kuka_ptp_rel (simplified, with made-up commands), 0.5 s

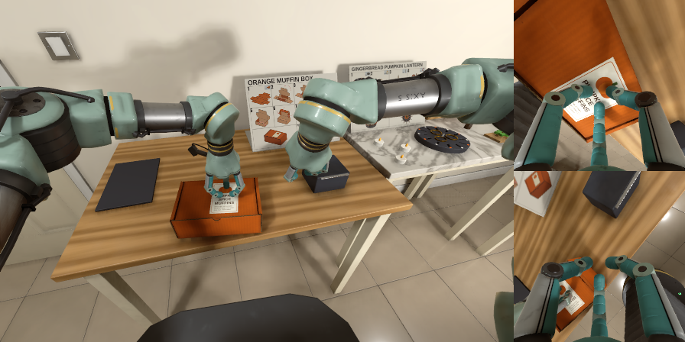R joints 115 39 -103 124 -132 102 47, 497 -182 190, 46 -10 -88, -88 -12 -45, 23, tips 0 -20 146, 17 9 146, -17 10 146. L joints 105 10 -109 82 -103 90 38, 545 11 97, 6 1 -100, 100 -6 6, 23, tips 0 20 147, 17 -10 146, -16 -9 146. Torso joints 281. Base. Head -8 40. Camera 109 -14 526, 76 -11 -64, -15 -99 0

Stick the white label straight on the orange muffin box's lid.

R: PTP_REL {A1 0.08, A2 0.04, A3 0.03, A4 0.21, A5 -0.02, A6 0.09, A7 0.12}
R: GRIP(24.0)
L: PTP_REL {A1 1.34, A2 0.62, A3 0.70, A4 -0.38, A5 1.49, A6 1.37, A7 -2.28}
L: GRIP(34.0)
L: SET_thumb({thumb_x 0.0, thumb_y 3.5, thumb_z 0.2})
L: SET_index({index_x 3.4, index_y -1.7, index_z 1.5})
L: SET_middle({middle_x -5.0, middle_y -1.8, middle_z 1.2})
